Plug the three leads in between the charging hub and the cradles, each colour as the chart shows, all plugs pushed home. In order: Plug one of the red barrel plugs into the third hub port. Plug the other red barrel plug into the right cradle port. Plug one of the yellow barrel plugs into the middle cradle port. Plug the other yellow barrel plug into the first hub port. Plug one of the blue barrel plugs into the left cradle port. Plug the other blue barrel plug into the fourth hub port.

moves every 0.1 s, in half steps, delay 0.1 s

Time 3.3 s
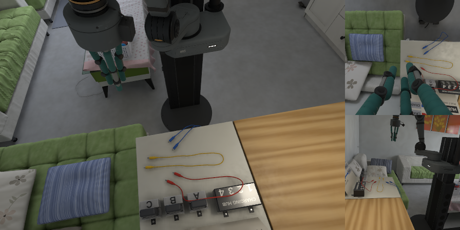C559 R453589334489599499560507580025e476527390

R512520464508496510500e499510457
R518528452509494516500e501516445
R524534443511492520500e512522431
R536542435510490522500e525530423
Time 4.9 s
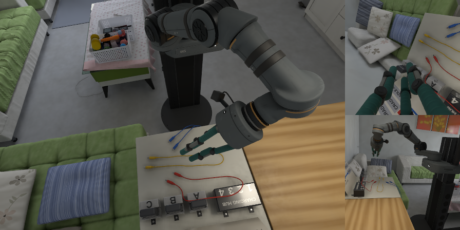C559 R501625294430570486516535592025e517563351

hold
hold
R498500500500500500500
R500500500
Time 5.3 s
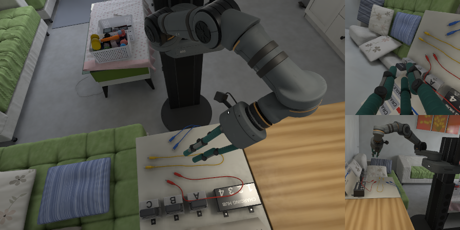C559 R503626294430570484515536592025e519565352

R500502500
R500508500
R500516500e500518500
R500526500e500528500
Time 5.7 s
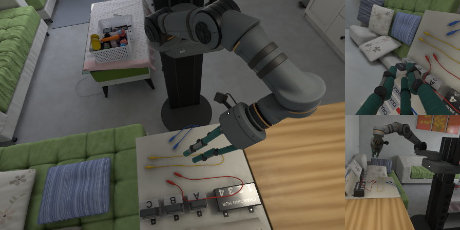C559 R503627294430569484515536592025e519565351

R500536500e500538502
R500544500e500542500
R500552500e500548500
R500552500e500548500
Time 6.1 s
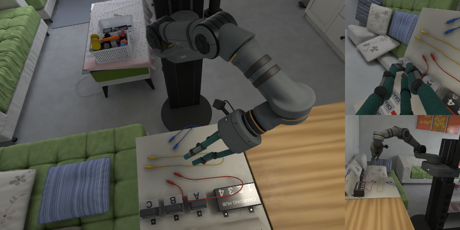C559 R503636294430569484515536592025e519573351

R500548500e500546500
R500546500e500546500
R502544500e500544502
R502544500e500544502
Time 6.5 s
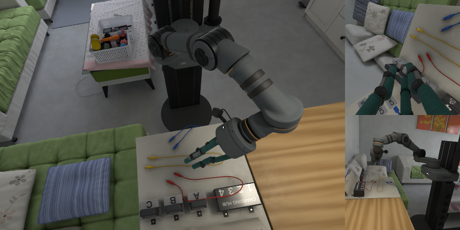C559 R503646294430569484515536592025e519583351

R500544500e500544500
R500544500e500544500
R500544500e500544500
R500544500e500544500
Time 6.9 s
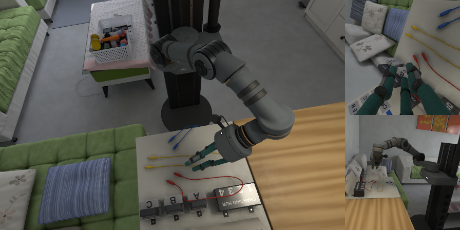C559 R503656294430569484515536592025e519593351

R500544500e498544502
R500538500e498538502
R500530500e500530500
R500530500e500530500
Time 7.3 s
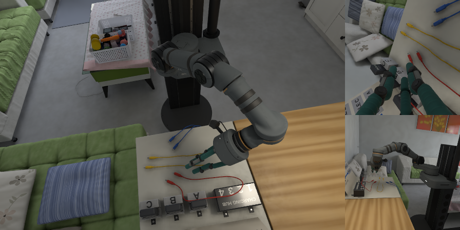C559 R503665294430569484514536592025e519602351

R500534500e500534502
R500542500e500542502
R500544500e500544500
R500540500e500542500
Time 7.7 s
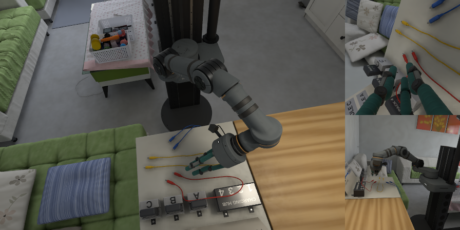C559 R503673294430569484515536592025e519610351

R500540500e500540500
R500540500e500540500
R500538500e500538502
R500530500e500536502
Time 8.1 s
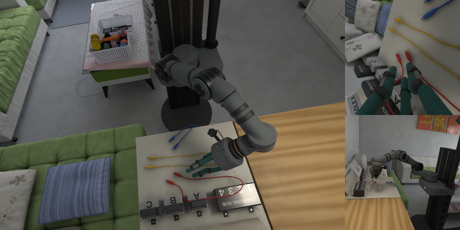C559 R503682294430569484515536592025e519619351

R500520500e497524504
R500508500
hold
hold
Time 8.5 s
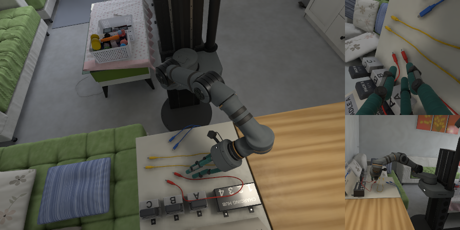C559 R503685294430569484515536592025e519624352

hold
hold
R494504501500504500500
R486508500500510500500
R474514498500520500500
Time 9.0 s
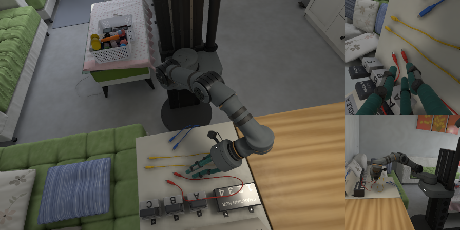C559 R502685294430569485516536592025e519624351

R464518498500526500500
R460520497500530500500
R460520499498532500500
R464522498498528500500
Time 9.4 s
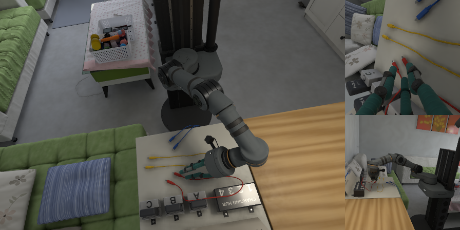C559 R495689294428570498532536588025e517628344

R470522499500522500500
R480522499500514500500
R490524500500508500500
R496518499
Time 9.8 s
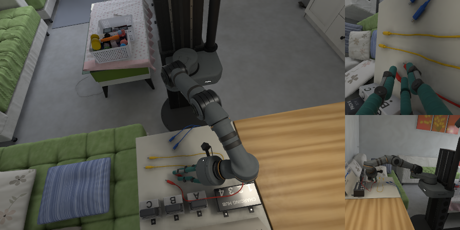C559 R489693294429570510547536581025e516633338

R500512500
R500508500
R500506500
R498508500
